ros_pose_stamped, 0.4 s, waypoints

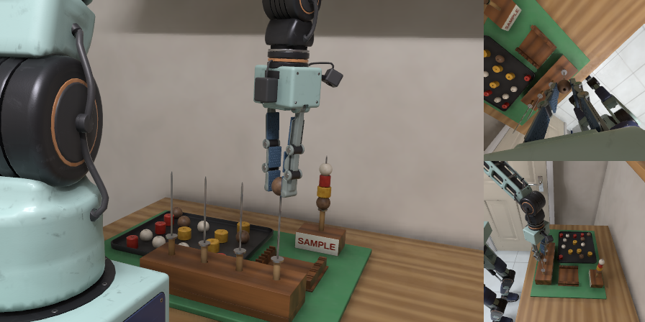R 452 -92 1060, -1 0 -100, -52 -85 0, 29. Base. Camera -258 -327 1256, 90 39 -22, 40 -92 3
pose: {position: {x: 0.4522, y: -0.0921, z: 1.0603}, orientation: {x: -0.963, y: 0.269, z: 0.003, w: 0.001}}
gripper: {position: 0.0291}
base: {forward: 0.0000, left: 0.0000, turn_left: 0.000}

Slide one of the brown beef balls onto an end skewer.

pose: {position: {x: 0.4525, y: -0.0916, z: 0.9916}, orientation: {x: -0.963, y: 0.270, z: 0.003, w: 0.001}}
gripper: {position: 0.0270}
base: {forward: -0.0001, left: -0.0002, turn_left: 0.000}
